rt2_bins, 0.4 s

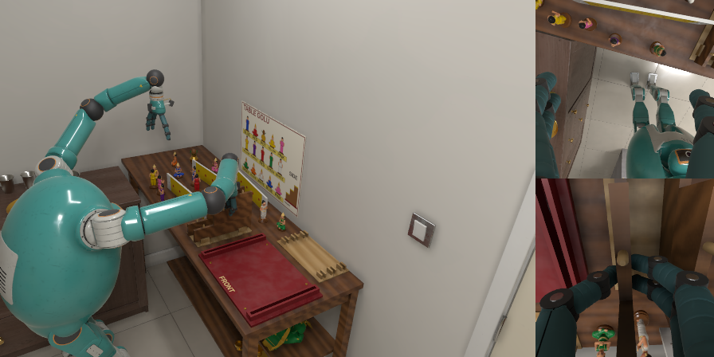R 598 -143 970, 0 0 -100, 22 98 0, 6, tips 0 -11 145, 12 11 146, -12 11 146. L 505 233 1236, 0 0 -100, 0 -100 0, 126, tips 0 75 145, 12 -74 147, -12 -74 147. Base. Camera -378 -1313 1907, 64 62 -45, 72 -69 5

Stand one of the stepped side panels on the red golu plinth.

0 124 116 162 128 128 128 255 128 128 128 128 128 128 128 128 128 128 128 128 128 128 128 0 128 128 128 128 128 128 128 128 128 128 128 128
